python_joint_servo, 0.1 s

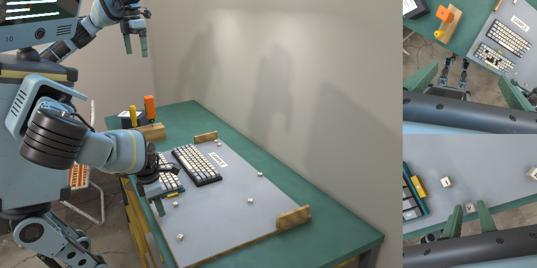R joints 70 113 -90 141 61 -53 62, 214 -466 904, 15 -6 -99, -40 -92 -1, 28. L joints 135 -7 -73 57 -71 115 -107, 426 -70 1316, 0 0 -100, 0 -100 0, 110. Torso joints 478. Base. Camera -163 -1145 1516, 58 70 -43, 75 -66 -5
right.servo_j([1.215, 1.970, -1.568, 2.454, 1.072, -0.926, 1.084])
right.gripper.move(0.028)
left.servo_j([2.361, -0.122, -1.275, 0.995, -1.242, 2.010, -1.872])
left.gripper.move(0.110)
torso.move(0.478)
base.move(0.000, 0.000, 0.000)

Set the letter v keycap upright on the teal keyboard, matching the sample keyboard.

right.servo_j([1.208, 1.953, -1.582, 2.443, 1.047, -0.917, 1.101])
left.servo_j([2.361, -0.121, -1.275, 0.996, -1.242, 2.010, -1.872])
